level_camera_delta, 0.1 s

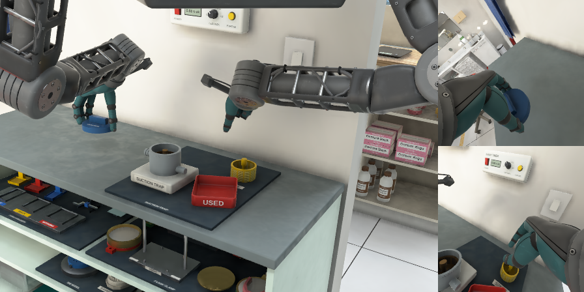R 41 389 1100, -24 90 37, 30 -30 91, 10, tips 15 29 125, 15 65 126, 6 43 74, -10 40 66. L -290 452 1238, -1 100 -1, 84 0 -54, 78, tips 14 -1 126, 21 -94 126, 4 -95 126, -13 -91 122. Base. Camera 1422, 2 38 93, 100 -4 0

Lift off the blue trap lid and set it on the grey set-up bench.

R467500503490487490501t500500500i500500500m500500500r500500500 L486535509500502500485t501457496i500527499m501516498r501506500 B500500500
